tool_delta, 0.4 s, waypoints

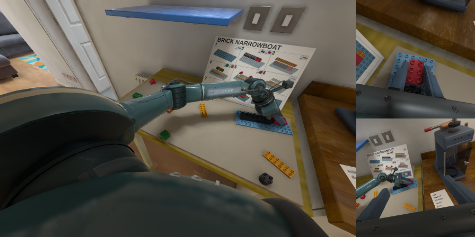R 415 36 -21, 32 38 87, 93 5 -37, 110. L 440 373 349, 76 62 -21, -27 0 -96, 30. Base. Head 41 47. Camera 424, 0 73 68, 100 0 0

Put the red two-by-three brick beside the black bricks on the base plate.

R500499500 L496501498500500500470 B500500500 E499500
